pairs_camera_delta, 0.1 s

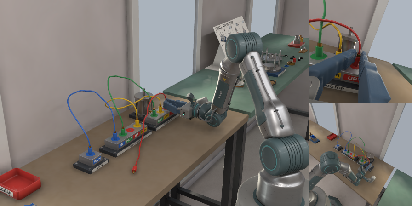R 58 -2 1910, -83 -23 52, 56 -32 76, 12. Camera 1664, 0 -92 -39

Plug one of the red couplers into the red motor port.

position x=+0 y=+0 z=+0 rotation rx=-0.1 ry=+0.0 rz=+0.0 grip=+10
